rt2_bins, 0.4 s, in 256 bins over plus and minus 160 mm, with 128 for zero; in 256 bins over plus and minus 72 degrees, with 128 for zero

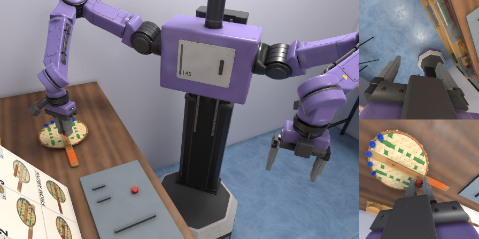R 401 -416 69, -1 0 -100, 8 100 0, 20. L 478 317 225, 0 0 -100, 0 -100 0, 94. Base. Camera 1048 183 712, -79 -22 -58, -31 95 6

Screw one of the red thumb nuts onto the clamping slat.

0 128 127 124 128 128 129 255 128 128 128 128 128 128 0 128 128 128
